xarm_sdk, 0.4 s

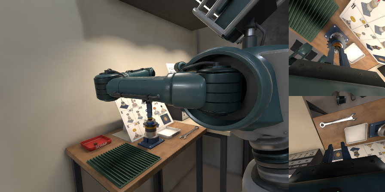R 408 -242 1070, 0 -1 -100, -1 100 -1, 26. L 443 16 1035, 0 0 -100, 54 -84 0, 16. Base. Camera -59 558 1227, 70 -71 -13, -72 -70 -6
right.set_servo_cartesian([408.4, -242.4, 1070.3, -179.4, -0.3, -179.2])
right.set_gripper_position(200)
left.set_servo_cartesian([443.1, 16.4, 1035.3, -179.9, 0.2, 32.6])
left.set_gripper_position(124)
base.move(0.0, 0.0, 0.0)

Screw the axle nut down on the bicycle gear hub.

right.set_servo_cartesian([407.9, -242.4, 1070.5, -179.4, -0.3, -179.2])
left.set_servo_cartesian([442.0, 16.6, 1035.3, -180.2, 0.2, -21.4])
left.set_gripper_position(62)
base.move(-0.2, 0.1, 0.0)
